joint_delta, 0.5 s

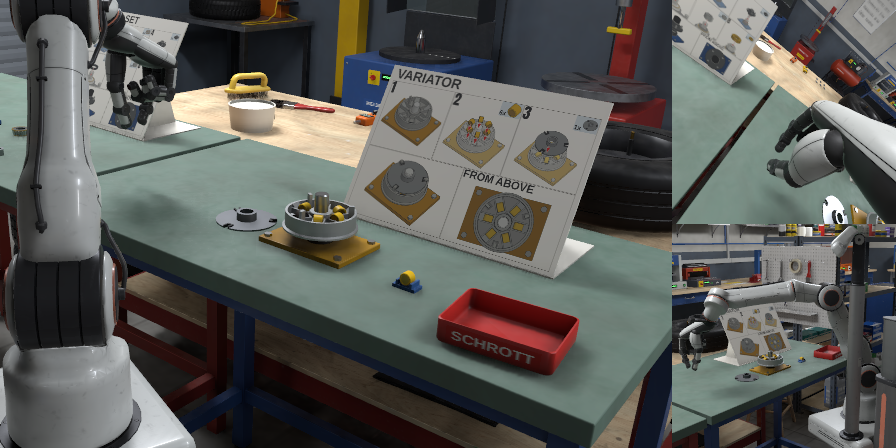R joints -69 20 77 -51 72 40, 385 597 994, 0 1 -100, 95 33 0, 0, tips 30 46 177, 30 84 178, 8 46 103, -14 57 93, -30 55 85. Torso joints 354. Base. Camera -172 -873 1376, 54 76 -36, 83 -56 6

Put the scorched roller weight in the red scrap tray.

R523475528416654599500t500500500i500500501m500504494r500500499l500500500 B500500500
